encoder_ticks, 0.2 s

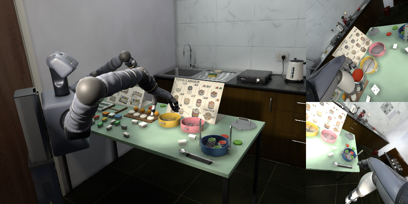R joints -6 130 26 121 105 -56 50, 459 -273 324, 0 0 -100, 100 0 0, 96, tips 15 -12 123, 21 106 124, 4 106 125, -13 107 122, -28 104 102. L joints 98 47 -65 100 71 -96 48, 567 217 330, 0 1 -100, -100 0 0, 27, tips 15 -18 124, 15 -74 125, 6 -45 63, -10 -43 56, -22 -42 51. Torso joints 628. Base. Camera -22 -1262 764, 38 86 -33, 90 -42 -7
1982,3523,2341,3426,3239,1409,2616,96,15,-12,123,21,106,124,4,106,125,-13,107,122,-28,104,102,3165,2577,1303,3191,2859,954,2600,27,15,-18,124,15,-74,125,6,-45,63,-10,-43,56,-22,-42,51,628,0,0,2048

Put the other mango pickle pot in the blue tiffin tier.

1970,3531,2345,3420,3241,1414,2616,96,15,-12,123,21,106,124,4,106,125,-13,107,122,-28,104,102,3163,2578,1303,3184,2859,958,2594,12,16,-40,119,18,-52,120,6,-45,63,-10,-44,56,-21,-41,51,628,-10,0,2039
